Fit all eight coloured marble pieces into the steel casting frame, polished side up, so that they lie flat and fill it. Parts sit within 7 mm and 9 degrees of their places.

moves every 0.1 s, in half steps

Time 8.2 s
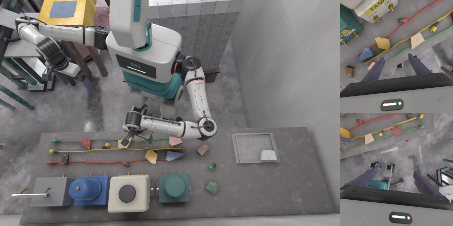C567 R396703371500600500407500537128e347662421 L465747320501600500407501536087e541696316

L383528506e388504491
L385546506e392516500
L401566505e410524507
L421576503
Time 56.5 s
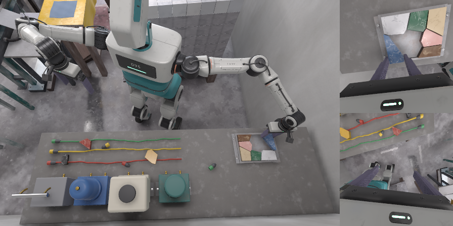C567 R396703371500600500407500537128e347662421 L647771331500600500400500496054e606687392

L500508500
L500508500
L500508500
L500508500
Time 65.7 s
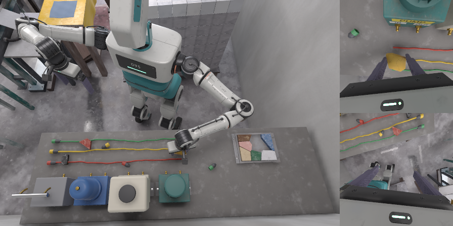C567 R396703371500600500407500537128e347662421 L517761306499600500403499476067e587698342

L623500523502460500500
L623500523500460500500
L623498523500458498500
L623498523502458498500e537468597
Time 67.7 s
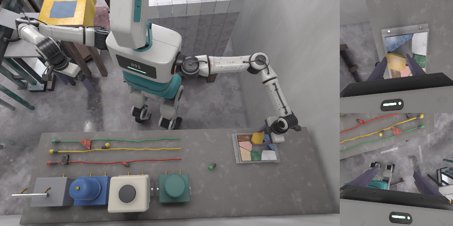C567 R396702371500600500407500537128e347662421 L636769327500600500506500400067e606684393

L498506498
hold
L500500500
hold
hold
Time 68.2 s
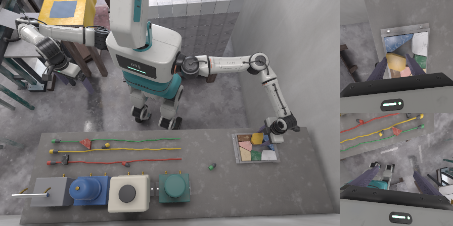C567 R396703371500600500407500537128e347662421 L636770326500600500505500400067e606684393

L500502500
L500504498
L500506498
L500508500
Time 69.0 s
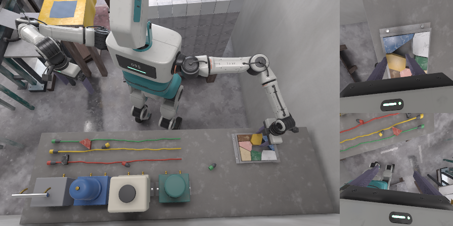C567 R396703371500600500407500537128e347662421 L636774326500600500505500400067e606685392

L498508502500504500500
L498508502500506500500
L498508502
L498506500500502500500
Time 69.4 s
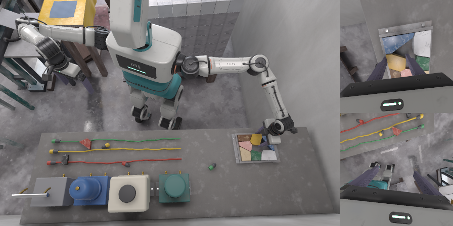C567 R396703371500600500407500537128e347662421 L636776327500600500503500400067e606685392

L500504500
hold
hold
hold
L500500500500500500514
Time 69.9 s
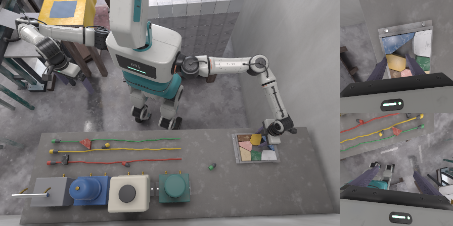C567 R396703371500600500407500537128e347662421 L636776327500600500502500400067e606685391

L500500500500500500507
hold
hold
hold
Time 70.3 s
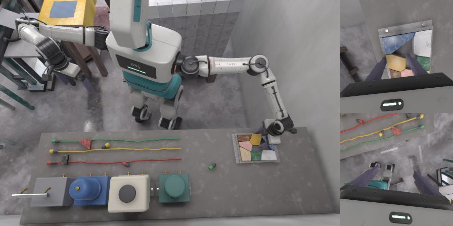C567 R396703371500600500407500537128e347662421 L636776327500600500502500400074e606685391

hold
L500498500
L500492500
L498480500
L496464501500502500500
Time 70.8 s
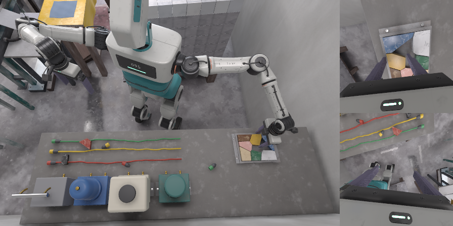C567 R396703371500600500407500537128e347662421 L636774327500600500502500400074e606685392

L480460500500508500500
L455466498500516500500
L426478494500524500476
L401492495500532500500
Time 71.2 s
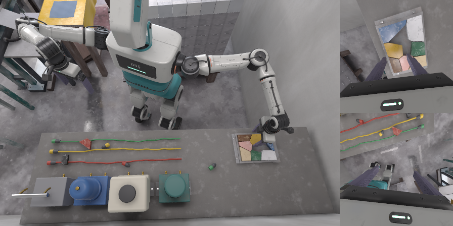C567 R396703371500600500407500537128e347662421 L626767326500600500491500400074e606682397

L385500494500538502500e499498515
L376500493500542502500e500504502
L374500492500542502500
L374500492500542502500
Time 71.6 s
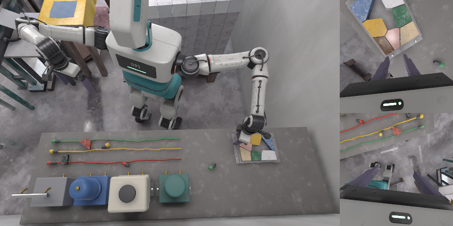C567 R396702371500600500407500537128e347662421 L596767325501600499457500410050e605681398

L376500491500542502500
L376500493500540502500
L376502493500540502500e502522449
L376502493502542502500
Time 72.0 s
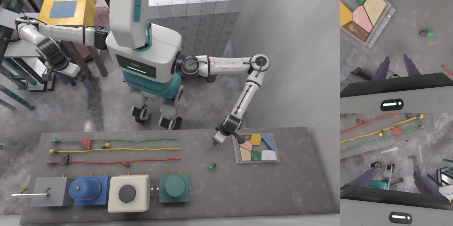C567 R396703371500600500407500537128e347662421 L569767324500600500431500427050e606683389

L384500492500538502500
L399500495500532502500
L426500496500524502500
L459500498500514502500
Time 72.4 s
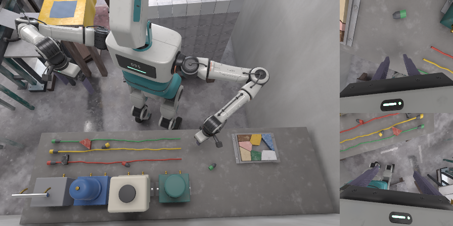C567 R396703371500600500407500537128e347662421 L550767323500600500417500444050e604687375

L484500499500506502500
hold
hold
L500500500500500500500
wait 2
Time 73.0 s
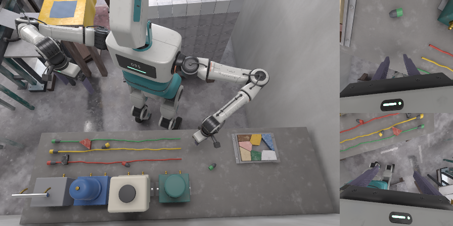C567 R396703371500600500407500537128e347662421 L549767323500600500416500446050e604688373

B500500498
B500500491
B500500480
L498500498 B500500469
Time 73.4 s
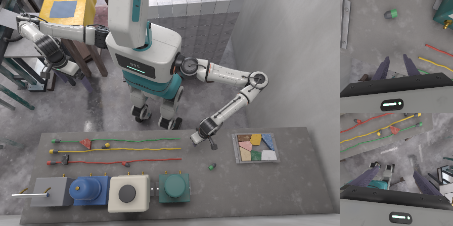C567 R394703374500600500409500541128e347662425 L544767320500600500414500449050e602688369

R498500500 B500500459
B500500450
R498500502 B500500442
B500500435
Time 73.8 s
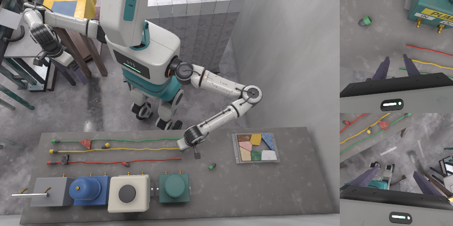C567 R386703388500600500417500555128e348662444 L526767310500600500407500463050e592688351

L498500500 B500500430
B500500426
B500500423
B500500422
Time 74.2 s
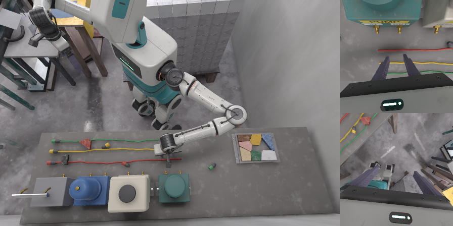C567 R380703410500600500431500573128e355662473 L498767302500600500401500486050e572688327

B500500422
B500500423
B500500427
B500500432
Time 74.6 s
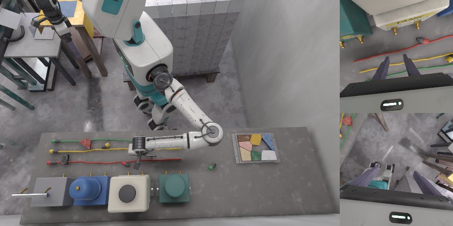C567 R378703433500600500450500586128e369662500 L469767301500600500400500509050e546688308

B500500438
B500500445
B500500453
B500500462
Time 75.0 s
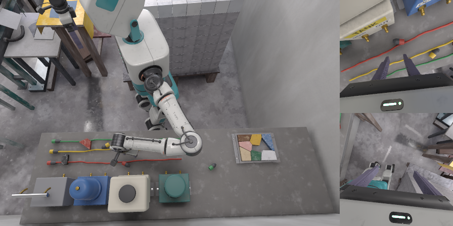C567 R381703449500600500464500593128e384662518 L449767304500600500403500525050e525688298

B500500472
R500500498 L502500498 B500500483
L504500497
hold
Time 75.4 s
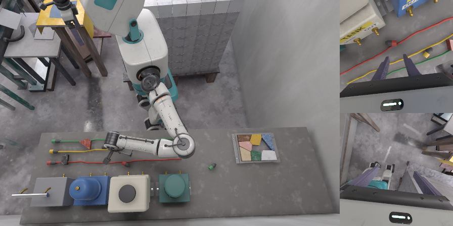C567 R382703453500600500468500595128e389662523 L444767305500600500404500529050e518688295

hold
hold
R500500500
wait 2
L494496499
L482492499500498500500
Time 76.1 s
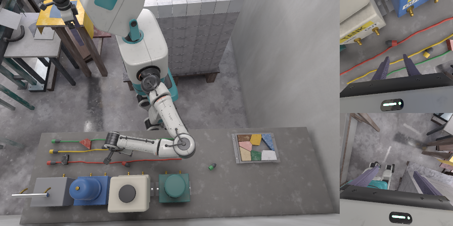C567 R382703453500600500468500595128e389662523 L444767305500600500404500529050e518688295

L455486497500494500500
L427482494500490500500
L401486495500488500500
L387492495500486500500
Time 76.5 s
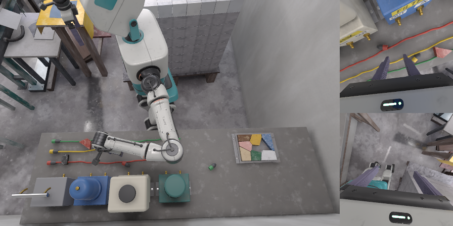C567 R382702453500600500468500595128e389662523 L432764304500600500403500523050e503693290

L380498492498486500500
L380500492498486500500
L380500492498484500500e385520504
L378500491498484502500e386508512
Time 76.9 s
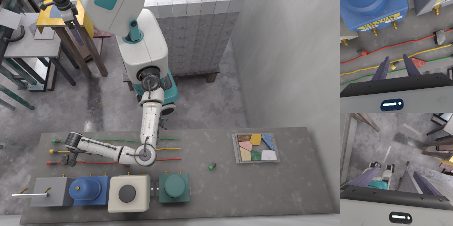C567 R382702453500600500468500595128e389662523 L403763303501600501401501511050e476699289

L378500491498486502500
L380498490498486502500
L380500490498484502500
L384502492498484502500
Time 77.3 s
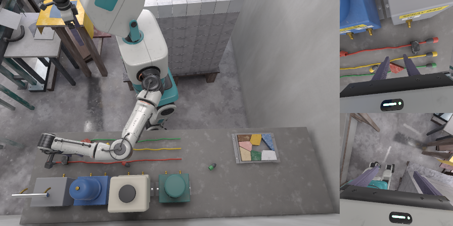C567 R382702453500600500468500595128e389663522 L376763302501600501400501499050e451700296

L397506491498488502500
L417514491496490503500
L448526492496494503500
L474532493
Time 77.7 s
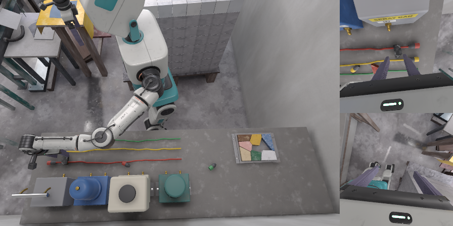C567 R382703453500600500468500595128e389663522 L358766302501600501400501492050e433701308

L491528494
L497518496
L500508498
hold
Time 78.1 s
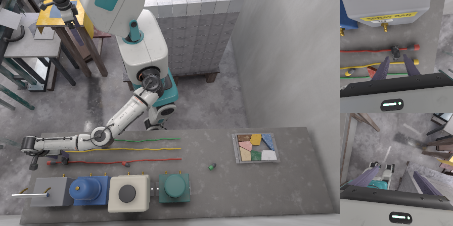C567 R382703453500600500468500595128e389663522 L357770301500600500400500492050e432703310

hold
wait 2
L500508500500498500500
L500516500500496500500
L500524498
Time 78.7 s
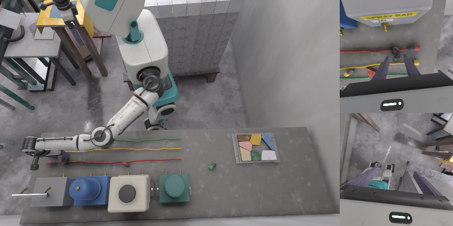C567 R382703453500600500468500595128e389663522 L357772301500600500400500490050e432703310

L500528498500498500500
L502522500
L500512500500500500460
L500504500500500500460
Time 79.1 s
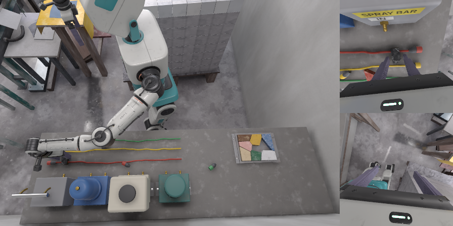C567 R382703453500600500468500595128e389663522 L357776301500600500401500489050e432705310

L500502500500500500460
hold
hold
L500500500500500500467
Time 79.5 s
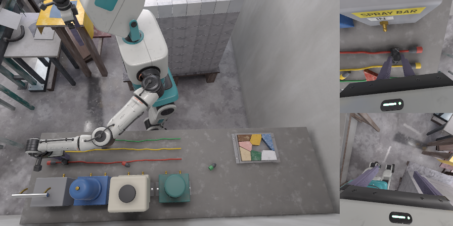C567 R382703453500600500468500595128e389663522 L357777301500600500401500489033e432706310

hold
L500494500
L500486500e502486498
L502468502500502500500
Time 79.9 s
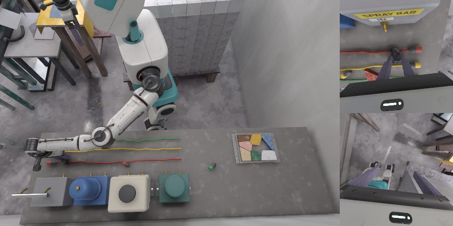C567 R382702453500600500468500595128e389662522 L358775301500600500401500489033e432704310

L511454502500506500500
L534450506500522500500
L559456511500540500500
L589472516502556500500
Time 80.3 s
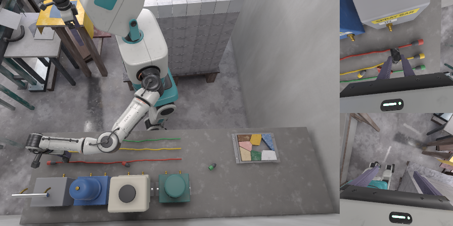C567 R382703453500600500468500595128e389662523 L367765302499600499401499511033e440701303

L610490520502570498500
L620498520502576498500e609496451
L620500522502578498500e607490461
L623500523501578496500e607490471
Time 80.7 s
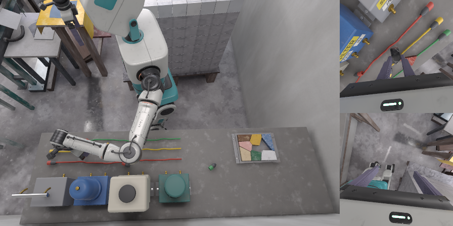C567 R382702453500600500468500595128e389662523 L392764306499600499423499563033e464700291

L623502523501580496500e606484480
L620500522502580498500
L620500522502578498500
L620500522502578498500
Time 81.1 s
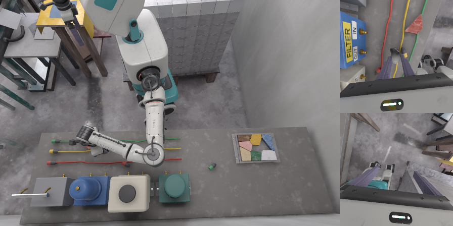C567 R382703453500600500468500595128e389662523 L419764311499600499471500596033e488696288

L618502522502576498500
L604500521502568498500
L585500516502556498500
L553500510500534498500
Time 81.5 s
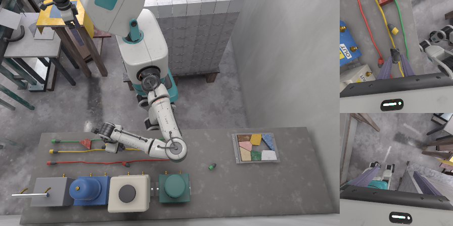C567 R382702453500600500468500595128e389662523 L439764314499600500517500599033e510690292

L525500503500516498500
L508500500
hold
L500500500500500500500
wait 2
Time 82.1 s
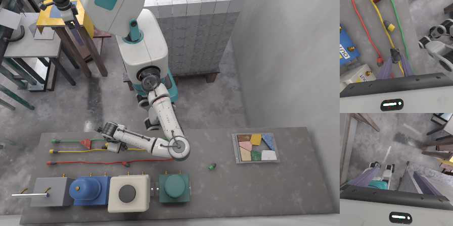C567 R382703453500600500468500595128e389662523 L441764314500600500521500598033e513689293

B500500504
B500500514
B500500527
R500500498 L502500500 B500500541
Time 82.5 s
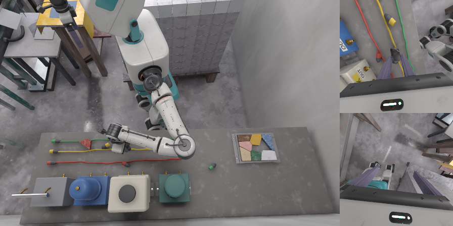C567 R380703447500600500463500593128e385662519 L448764313500600500516500599033e518689295

B500500553
L502500500 B500500563
B500500569
L502500500 B500500572
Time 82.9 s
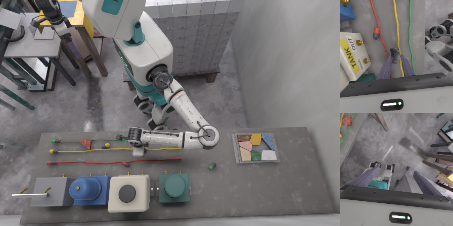C567 R378703428500600500445500584128e369662500 L471764309500600500496500600033e542689305

B500500572
B500500568
B500500562
R500500500 B500500553
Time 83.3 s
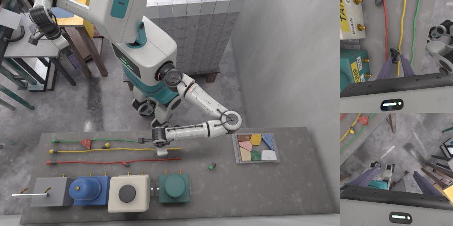C567 R380703408500600500430500571128e356662476 L495764310500600500476500597033e566689321

L498498500 B500500541
B500500528
B500500513
R498500502 L498500498
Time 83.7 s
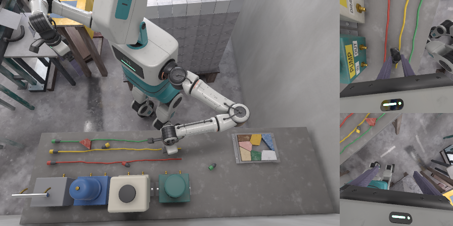C567 R382703401500600500425500566128e352662464 L503764311500600500469500595033e576689330

hold
hold
hold
L508496500
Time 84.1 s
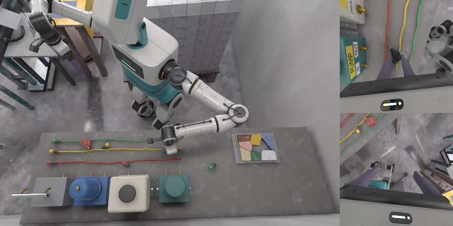C567 R382703401500600500425500566128e353662465 L502764311500600500469500595033e575689329

L518490501500502500500
L545482502500506500500
L576480504500510500500
L602484503500512500500
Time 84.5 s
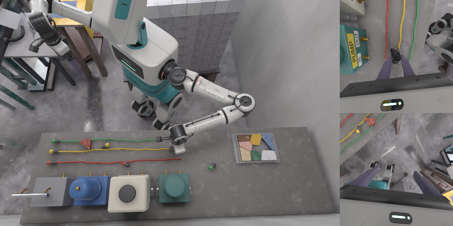C567 R382703401500600500425500566128e353662465 L515761312500600500475500597033e582685339

L617492504500512500500
L621496503500514498500e535476618
L623498505500514498500e521484608
L623500505500514498500e511484598
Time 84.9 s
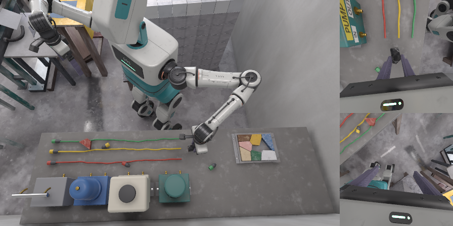C567 R382702401500600500425500566128e353662465 L542760312500600500484500599033e590679365

L623500503500516498500e504488585
L623498503500516498500e499494571
L623498505500514498500e497498558
L623500505500514498500e498504543
